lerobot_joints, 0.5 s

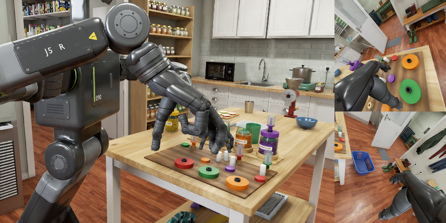R joints 78 82 -56 115 86 -75 18, 416 -364 316, 0 0 -100, 97 26 0, 91, tips 15 -6 124, 24 100 125, 6 100 125, -10 41 66, -21 39 60. L joints 82 56 -101 123 38 -72 86, 437 209 115, 0 0 -100, -99 -11 0, 96, tips 15 9 124, 24 -103 125, 7 -102 125, -10 -40 66, -21 -39 60. Torso joints 387. Base. Camera 497 -830 480, -24 95 -21, 97 25 3
{"right_j1.pos": 77.7, "right_j2.pos": 82.3, "right_j3.pos": -56.4, "right_j4.pos": 115.1, "right_j5.pos": 86.3, "right_j6.pos": -74.9, "right_j7.pos": 18.4, "right_grip.pos": 94, "right_thumb_x.pos": 14.8, "right_thumb_y.pos": -5.8, "right_thumb_z.pos": 124.3, "right_index_x.pos": 23.8, "right_index_y.pos": 99.7, "right_index_z.pos": 125.1, "right_middle_x.pos": 5.9, "right_middle_y.pos": 99.8, "right_middle_z.pos": 125.0, "right_ring_x.pos": -10.0, "right_ring_y.pos": 40.7, "right_ring_z.pos": 66.0, "right_little_x.pos": -21.1, "right_little_y.pos": 39.2, "right_little_z.pos": 59.9, "left_j1.pos": 82.1, "left_j2.pos": 55.8, "left_j3.pos": -100.7, "left_j4.pos": 123.5, "left_j5.pos": 38.5, "left_j6.pos": -72.0, "left_j7.pos": 85.8, "left_grip.pos": 100, "left_thumb_x.pos": 15.0, "left_thumb_y.pos": 8.5, "left_thumb_z.pos": 124.1, "left_index_x.pos": 23.8, "left_index_y.pos": -102.6, "left_index_z.pos": 125.4, "left_middle_x.pos": 6.5, "left_middle_y.pos": -102.2, "left_middle_z.pos": 125.0, "left_ring_x.pos": -9.8, "left_ring_y.pos": -40.4, "left_ring_z.pos": 66.2, "left_little_x.pos": -21.0, "left_little_y.pos": -39.5, "left_little_z.pos": 59.9, "t1.pos": 386.5, "forward.pos": 0.0, "left.pos": 0.0, "turn_left.pos": 0.0}

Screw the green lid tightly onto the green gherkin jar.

{"right_j1.pos": 77.5, "right_j2.pos": 82.4, "right_j3.pos": -56.4, "right_j4.pos": 115.2, "right_j5.pos": 86.2, "right_j6.pos": -74.6, "right_j7.pos": 18.4, "right_grip.pos": 95, "right_thumb_x.pos": 14.8, "right_thumb_y.pos": -6.1, "right_thumb_z.pos": 124.6, "right_index_x.pos": 23.8, "right_index_y.pos": 99.7, "right_index_z.pos": 125.1, "right_middle_x.pos": 6.3, "right_middle_y.pos": 100.3, "right_middle_z.pos": 125.0, "right_ring_x.pos": -10.1, "right_ring_y.pos": 40.7, "right_ring_z.pos": 65.7, "right_little_x.pos": -20.9, "right_little_y.pos": 39.2, "right_little_z.pos": 60.0, "left_j1.pos": 76.8, "left_j2.pos": 51.8, "left_j3.pos": -104.3, "left_j4.pos": 122.8, "left_j5.pos": 30.4, "left_j6.pos": -72.2, "left_j7.pos": 92.7, "left_grip.pos": 100, "left_thumb_x.pos": 15.1, "left_thumb_y.pos": 8.5, "left_thumb_z.pos": 124.1, "left_index_x.pos": 23.7, "left_index_y.pos": -102.5, "left_index_z.pos": 125.5, "left_middle_x.pos": 6.6, "left_middle_y.pos": -102.4, "left_middle_z.pos": 124.9, "left_ring_x.pos": -9.8, "left_ring_y.pos": -40.4, "left_ring_z.pos": 65.5, "left_little_x.pos": -20.8, "left_little_y.pos": -39.5, "left_little_z.pos": 60.0, "t1.pos": 387.3, "forward.pos": -0.1, "left.pos": 0.1, "turn_left.pos": 0.0}
